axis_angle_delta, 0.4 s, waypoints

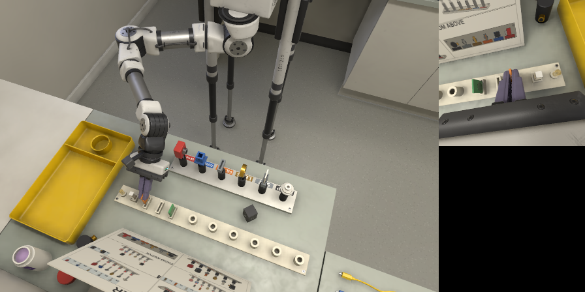R 829 -90 83, 66 1 -75, 1 -100 0, 3. Base. Camera 1035 245 903, -47 -19 -86, -36 93 -1

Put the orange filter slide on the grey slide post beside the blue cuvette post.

position: -4.7 5.3 4.2; rotation: 0.00 0.00 -1.00 0.5; gripper: 0.4
base: 0.0 0.0 0.0
